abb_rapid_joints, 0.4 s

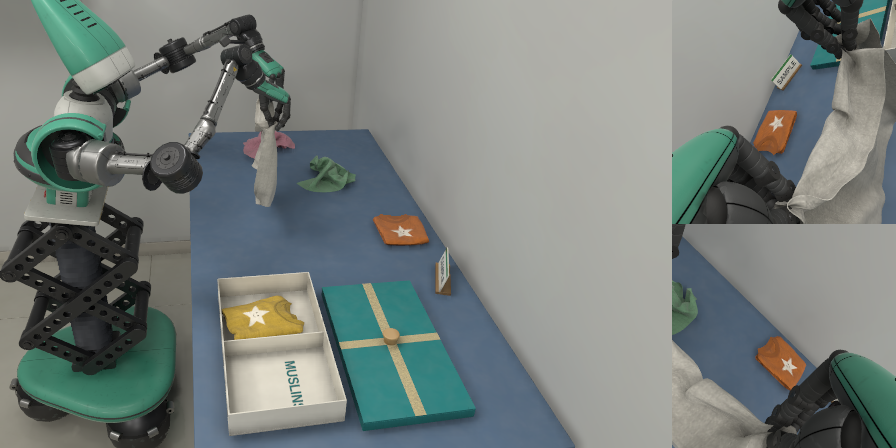R joints 104 35 -56 93 68 -99 39, 563 -118 360, 1 0 -100, 98 19 1, 0, tips 14 39 125, 22 50 126, 5 50 126, -13 47 122, -27 49 109. L joints 117 36 -75 83 98 -80 7, 562 74 361, -1 0 -100, -71 70 0, 0, tips 14 -41 124, 22 -51 126, 2 -49 124, -13 -47 122, -27 -49 109. Torso joints 207. Base. Camera 384 -1653 990, 20 83 -52, 98 -20 7
T_ROB_R: MoveAbsJ [103.9,35.1,-55.6,93.0,68.5,-99.0,38.7], vmax, fine, tool0;
T_ROB_R: g_MoveTo 0.0;
T_ROB_R: Set_thumb [13.9,39.3,124.5];
T_ROB_R: Set_index [21.8,49.9,125.6];
T_ROB_R: Set_middle [4.8,50.4,125.8];
T_ROB_R: Set_ring [-12.6,47.2,121.5];
T_ROB_R: Set_little [-27.1,49.1,109.4];
T_ROB_L: MoveAbsJ [117.1,35.9,-74.6,83.3,97.8,-80.0,7.3], vmax, fine, tool0;
T_ROB_L: g_MoveTo 0.0;
T_ROB_L: Set_thumb [13.7,-41.0,123.5];
T_ROB_L: Set_index [21.9,-50.5,125.8];
T_ROB_L: Set_middle [1.8,-49.4,124.5];
T_ROB_L: Set_ring [-12.7,-47.2,121.6];
T_ROB_L: Set_little [-27.2,-49.1,108.7];
Set_torso [206.6];
Set_base [0.0,0.0,0.0];

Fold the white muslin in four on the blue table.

T_ROB_R: MoveAbsJ [101.5,34.5,-57.1,87.6,57.6,-85.0,32.7], vmax, fine, tool0;
T_ROB_R: Set_thumb [20.6,80.5,100.1];
T_ROB_R: Set_index [17.8,24.9,112.5];
T_ROB_R: Set_middle [4.9,37.9,118.7];
T_ROB_R: Set_ring [-12.6,47.4,121.5];
T_ROB_R: Set_little [-27.5,49.8,109.3];
T_ROB_L: MoveAbsJ [114.8,31.9,-75.7,76.5,87.3,-68.6,2.9], vmax, fine, tool0;
T_ROB_L: Set_thumb [21.0,-78.6,100.6];
T_ROB_L: Set_index [18.0,-25.7,113.4];
T_ROB_L: Set_middle [4.8,-39.9,119.3];
T_ROB_L: Set_ring [-12.7,-47.6,121.8];
T_ROB_L: Set_little [-27.1,-49.1,108.7];
Set_base [0.0,0.1,0.0];
